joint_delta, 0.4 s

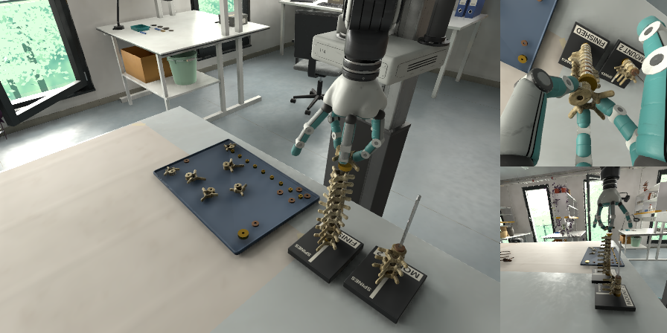R joints -39 37 84 0 59 -33, 533 388 284, 0 -1 -100, 30 95 -1, 32, tips 0 -23 146, 89 -29 145, 14 20 146, -14 20 146, -90 -29 145. Torso joints 887. Base. Camera 974 721 626, -45 -68 -59, -83 56 -2

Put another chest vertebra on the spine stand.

R442559404501534731485t500511495i500500500m494491495r506491495l500500500 B500500500
